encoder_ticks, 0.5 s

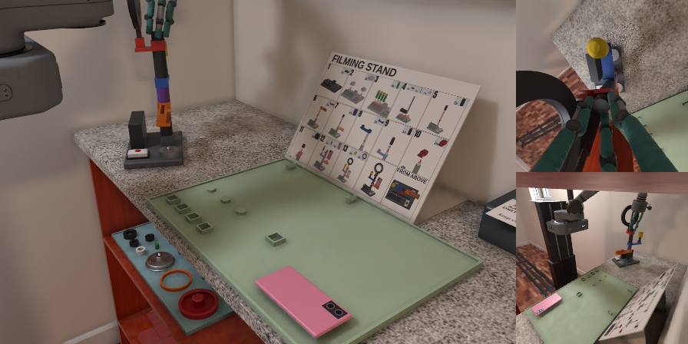R joints 0 -42 43 69 -16 90 96, 487 325 1205, -20 6 -98, 97 13 -19, 32. Torso joints 980. Camera -2 -810 1386, 52 74 -43, 82 -57 -1
2044,1565,2532,2830,1870,3068,3138,32,980

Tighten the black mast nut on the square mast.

2123,1473,2453,2987,1978,2846,3674,27,980
